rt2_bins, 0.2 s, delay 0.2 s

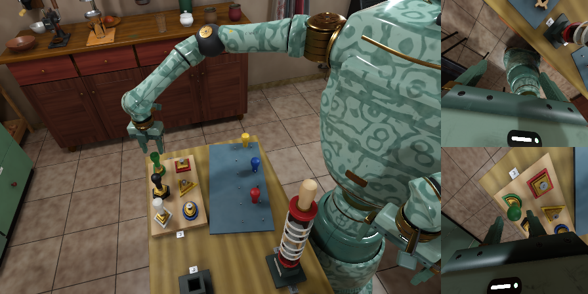R 479 -563 136, 0 0 -100, -67 74 0, 50. L 282 157 220, 4 0 -100, 0 -100 0, 110. Base. Camera 687 140 810, -42 -58 -70, -78 63 -6

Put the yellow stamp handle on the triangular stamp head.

0 98 138 127 128 128 165 140 128 128 128 128 128 128 0 128 128 128
